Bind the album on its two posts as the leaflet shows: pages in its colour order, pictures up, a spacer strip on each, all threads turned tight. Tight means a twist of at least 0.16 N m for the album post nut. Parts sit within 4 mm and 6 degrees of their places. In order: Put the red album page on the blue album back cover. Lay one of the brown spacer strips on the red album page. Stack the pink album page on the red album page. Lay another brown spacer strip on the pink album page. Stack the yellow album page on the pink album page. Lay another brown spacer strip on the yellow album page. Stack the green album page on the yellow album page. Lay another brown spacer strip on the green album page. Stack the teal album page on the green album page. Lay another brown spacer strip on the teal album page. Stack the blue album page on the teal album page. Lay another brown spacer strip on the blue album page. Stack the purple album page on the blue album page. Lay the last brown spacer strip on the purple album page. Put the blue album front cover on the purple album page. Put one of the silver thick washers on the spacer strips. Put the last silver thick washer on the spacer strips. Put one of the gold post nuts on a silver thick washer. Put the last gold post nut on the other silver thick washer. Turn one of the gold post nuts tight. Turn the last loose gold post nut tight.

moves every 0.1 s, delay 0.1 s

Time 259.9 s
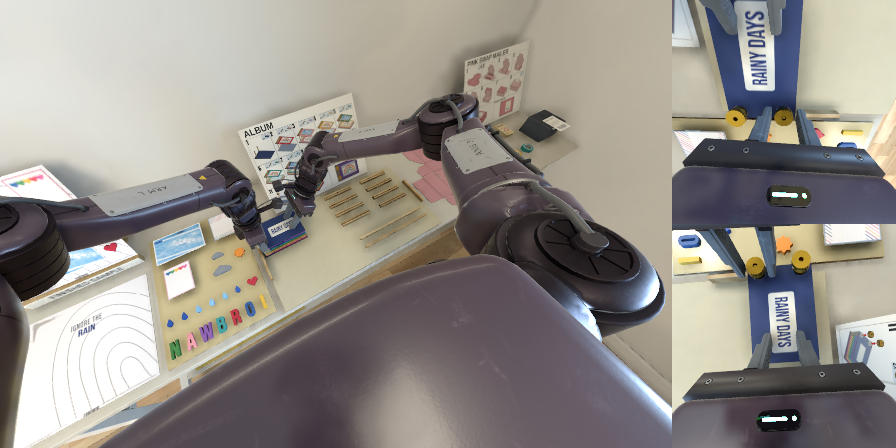C558 R460663350457586474448500585035e550566339 L442663330500600500564500423034e413557272 E469558

L500499499500441500500e499513499
L499500499500441500500
L499500499500441500500
L500500498500441500500
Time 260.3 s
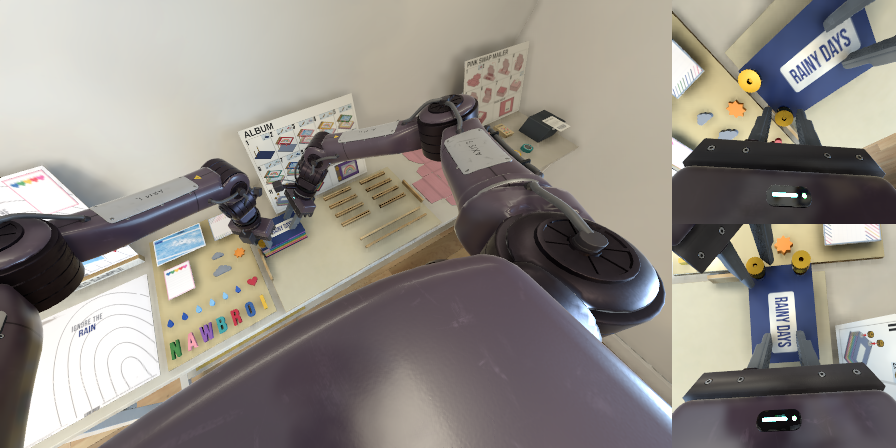C558 R460664350457586474448499585035e550566339 L442663330500600500600500503034e411563270 E469558

L500499498500442501500
L499499499500442501500
L500500499500441500500
L500500498500441500500
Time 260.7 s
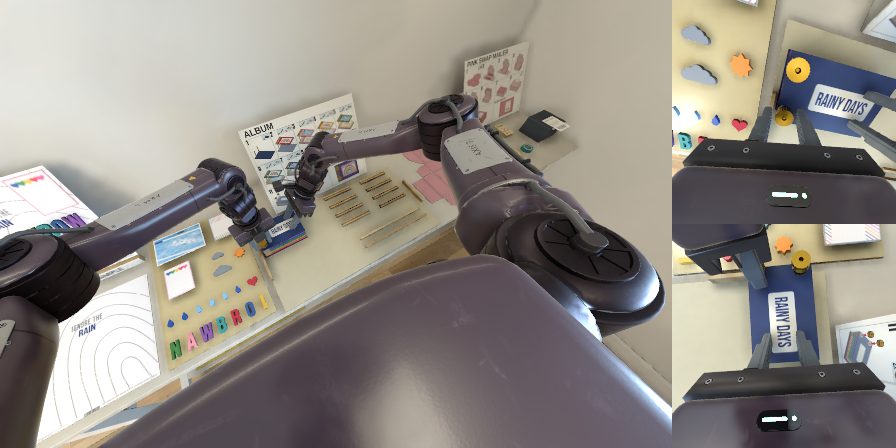C558 R460664350457586474448500585035e550566339 L442663330500600500561500580034e410570268 E469558

L500500498500441500500e502507499
L500500499500441500500e502499501
L500499500500441500500e503499502
L500499499500442500500e503500502
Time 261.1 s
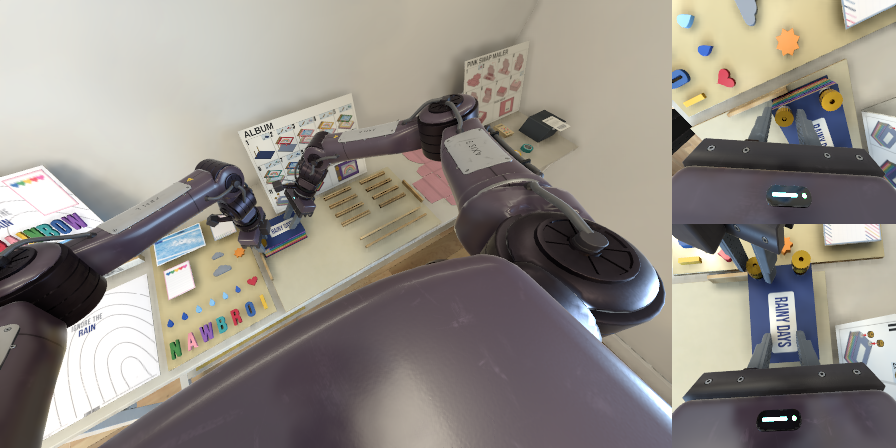C558 R460664351457586474448499585035e550566339 L442663330500600500486500599034e410572268 E469558

L500499498500442500500e502499502
L500499498500441500500e502500502
L499500499500441500500e503501502
L499500499500445500465e503499502
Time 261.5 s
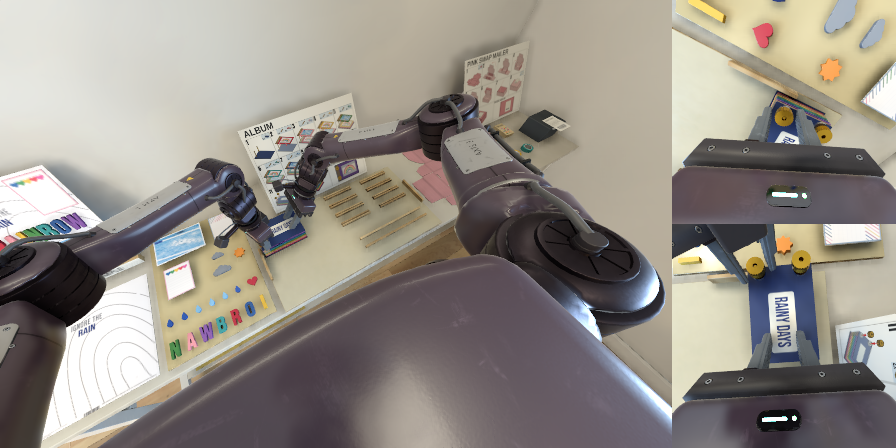C558 R460663351457586474448500585035e550566339 L442663330500600500409500541034e410571268 E469558

L500499498500466500500
hold
hold
L500500499500500500500
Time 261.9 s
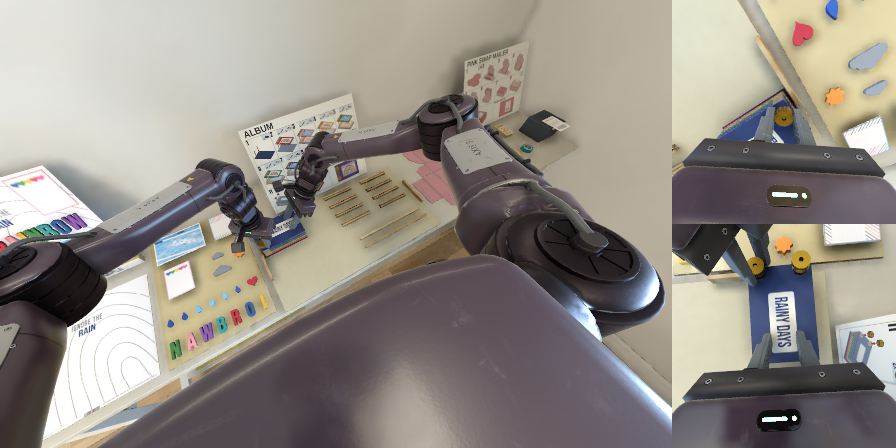C558 R460664350457586474448499585035e550566339 L442663330500600500401500512024e410572268 E469558

hold
L500500499500504500500
L500500499500525500500e502493503
L500500499500546500500
L500500499500556500500
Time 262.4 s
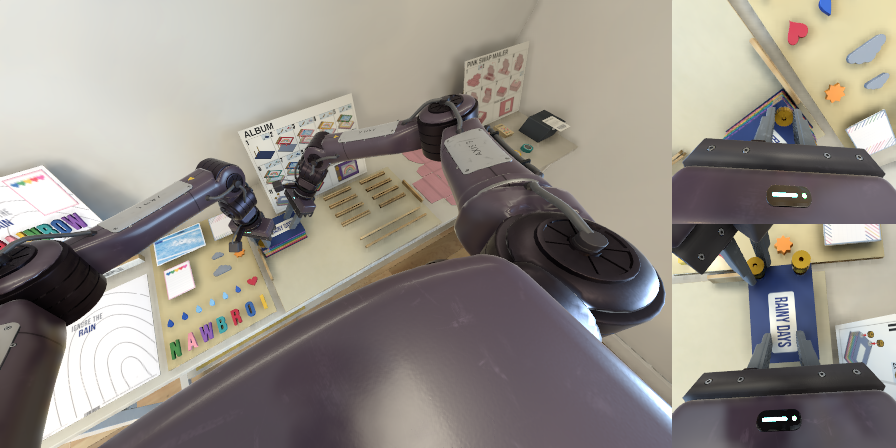C558 R460664351457586474448499585035e550566339 L442663330500600500404500528024e410570269 E469558

L500500499500558500500e504485506
L500500499500558500500
L500500499500557500500
L500500499500558500500
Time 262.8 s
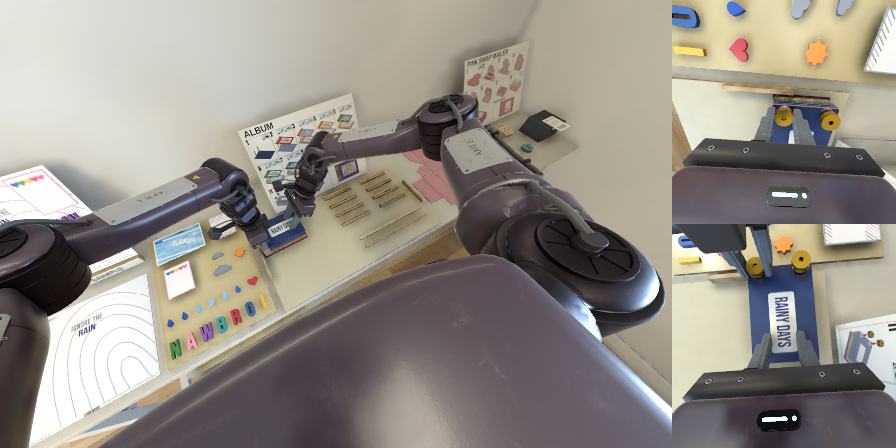C558 R460664351457586474448499585035e550566339 L442663330500600500469500595024e411562271 E469558

L500500499500558500500e507484506
L500500499500558500500
L500500499500558500500
L500500499500558500500
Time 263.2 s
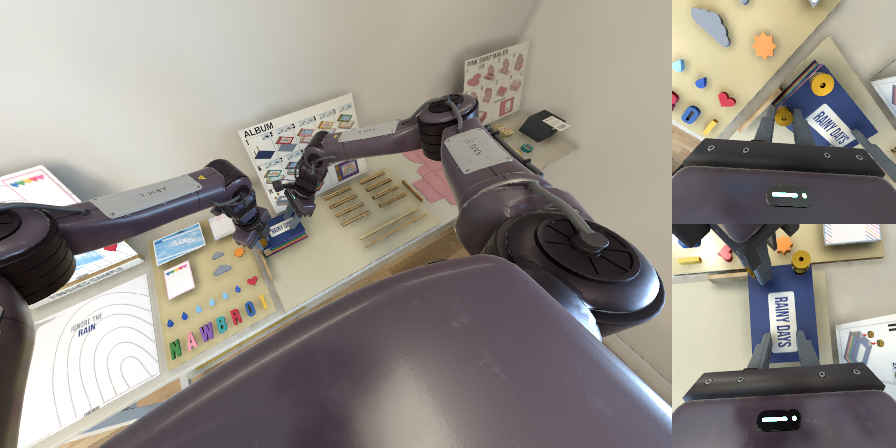C558 R460663351457586474448499585035e550566339 L442663330500600500554500584024e414555273 E469558

L500500498500558500500
L500500498500557500500e505494504
L500500498500557500500e502500502
L500500498500558500500e502502501
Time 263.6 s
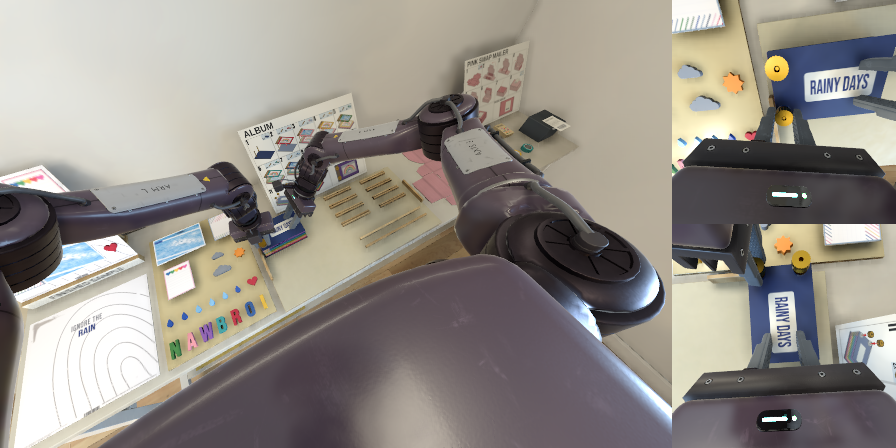C558 R460664350457586474448500585035e550566339 L442664330500600500599500512024e415551274 E469558

L500500498500558500500e502502501
L499500498500558500500e501502501
L499500498500558500500e501502501
L499500498500557500500e501503501
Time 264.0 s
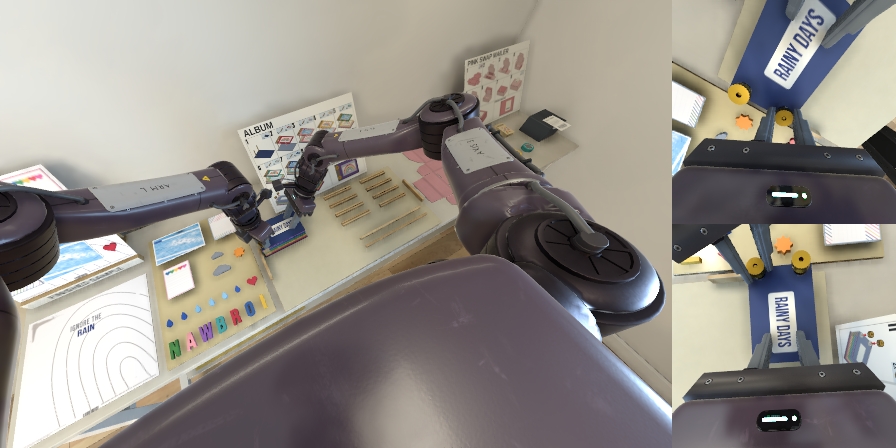C558 R460664350457586474448500585035e550566339 L442663330500600500572500431024e415551274 E469558

L499500498500557500500e504502501
L499500499500558500500e504498503
L499500499500555500500
L500500499500535500500
